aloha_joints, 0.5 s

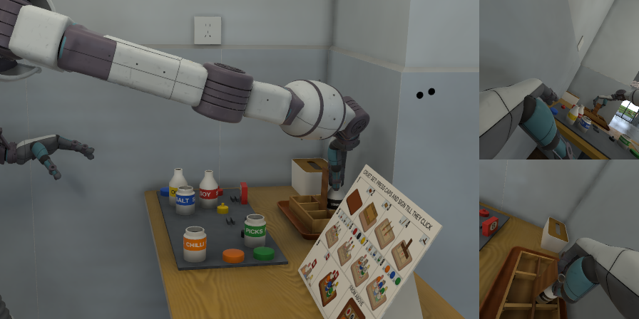R joints 82 47 -76 50 111 -48 -50, 878 -465 119, 4 4 -100, 79 61 5, 14, tips 21 40 153, 33 73 154, 9 77 154. L joints -27 29 -4 134 80 -11 0, 372 115 139, 35 -85 -38, -92 -25 -29, 119, tips 21 14 152, 30 -130 154, 6 -130 154. Torso joints 531. Base. Camera -662 -1641 672, 68 69 -25, 72 -69 2
[-0.469, 0.514, -0.073, 2.340, 1.403, -0.186, -0.008, 1.00, 0.021, 0.014, 0.152, 0.030, -0.130, 0.154, 0.006, -0.130, 0.154, 1.436, 0.825, -1.332, 0.873, 1.936, -0.833, -0.877, 0.12, 0.021, 0.040, 0.153, 0.033, 0.073, 0.154, 0.009, 0.077, 0.154, 0.531, 0.000, 0.000, 0.000]

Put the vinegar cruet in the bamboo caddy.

[-0.469, 0.516, -0.072, 2.342, 1.405, -0.185, -0.010, 1.00, 0.021, 0.014, 0.152, 0.030, -0.130, 0.154, 0.006, -0.130, 0.154, 1.453, 0.838, -1.334, 0.896, 1.921, -0.848, -0.850, 0.15, 0.021, 0.039, 0.153, 0.034, 0.075, 0.154, 0.009, 0.078, 0.154, 0.531, 0.000, 0.000, 0.000]
